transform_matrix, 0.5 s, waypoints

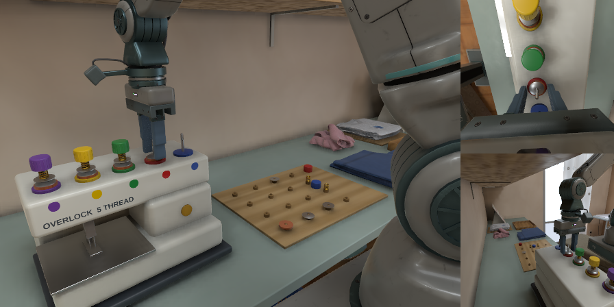R 506 145 229, 0 1 -100, 100 8 0, 40. Base. Camera -44 329 418, 79 -51 -34, -55 -83 -2
matrix: -0.083 0.997 0.003 0.506 0.997 0.083 0.007 0.145 0.006 0.003 -1.000 0.229; gripper: 0.040
base: 0.000 0.000 0.000

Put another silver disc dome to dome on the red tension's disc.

matrix: -0.078 0.997 0.001 0.500 0.997 0.078 0.008 0.106 0.008 0.002 -1.000 0.294; gripper: 0.043
